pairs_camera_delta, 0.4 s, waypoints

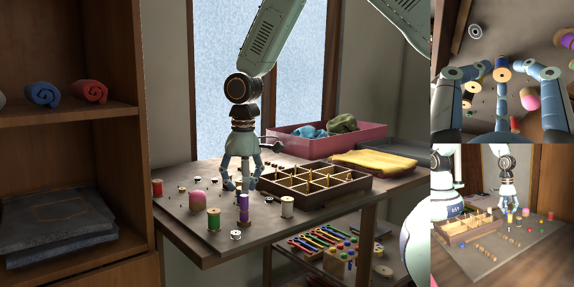R 69 112 876, 1 97 23, -84 13 -53, 39, tips 0 -28 146, 24 14 146, -24 14 147. Base. Camera 366, -2 -97 -23

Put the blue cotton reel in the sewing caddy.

position x=+0 y=+0 z=+0 grip=-14 thumb thumb_x=+0 thumb_y=+9 thumb_z=+0 index index_x=-6 index_y=-3 index_z=+0 middle middle_x=+7 middle_y=-3 middle_z=+0
